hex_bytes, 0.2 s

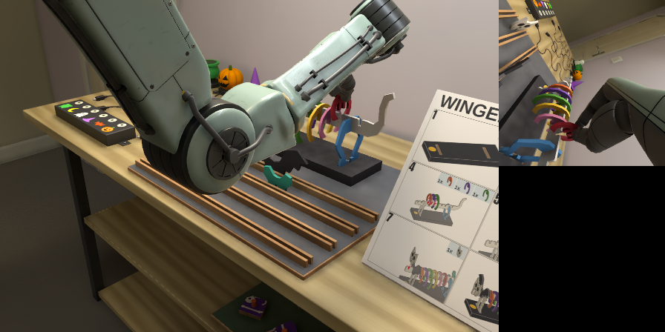R 178 289 910, 34 80 50, -58 -24 78, 0, tips 18 45 148, 22 62 150, 8 54 76, -14 51 67. Base. Camera 464, 0 44 90, 100 1 0

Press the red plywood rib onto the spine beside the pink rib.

8067FC80B8087FE80BFFE800800800800800800800800800800800800800800800
